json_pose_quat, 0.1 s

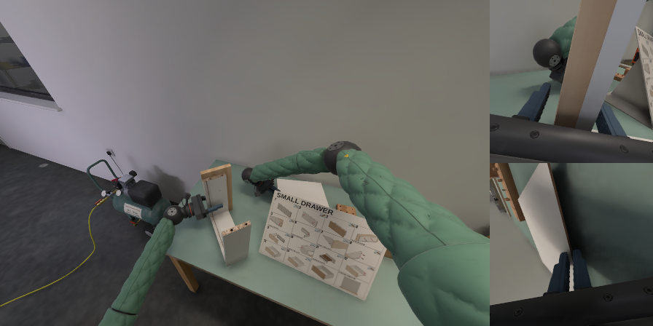R 841 -197 26, -9 -82 -57, 6 56 -82, 7. L 700 131 125, 41 -91 0, -91 -41 -6, 62. Base. Camera 150 2 801, 78 0 -62, 0 -100 0
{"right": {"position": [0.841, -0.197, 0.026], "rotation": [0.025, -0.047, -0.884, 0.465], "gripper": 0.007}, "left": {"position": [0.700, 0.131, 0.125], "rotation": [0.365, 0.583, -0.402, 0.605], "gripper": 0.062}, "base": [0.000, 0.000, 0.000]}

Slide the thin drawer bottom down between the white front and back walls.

{"right": {"position": [0.840, -0.198, 0.030], "rotation": [0.025, -0.047, -0.885, 0.462], "gripper": 0.000}, "left": {"rotation": [0.364, 0.584, -0.402, 0.604]}}
